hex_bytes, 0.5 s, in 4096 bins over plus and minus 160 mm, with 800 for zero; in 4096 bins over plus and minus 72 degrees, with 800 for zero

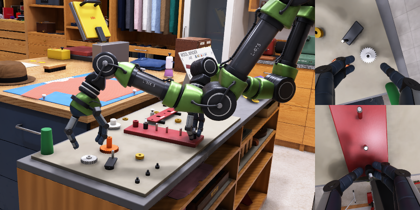R 148 434 1199, 5 100 7, 47 -8 88, 20, tips 0 -18 145, 12 19 146, -12 18 146. L -193 405 1013, 5 100 3, -85 6 -52, 56, tips 0 37 146, 12 -36 146, -12 -36 146. Base. Camera 480, 1 27 96, 100 -5 0

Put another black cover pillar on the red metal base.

7FB8176EF822801800D4380081080A8008008008008008008008008008008008008D1800800800800800800800800800800800800
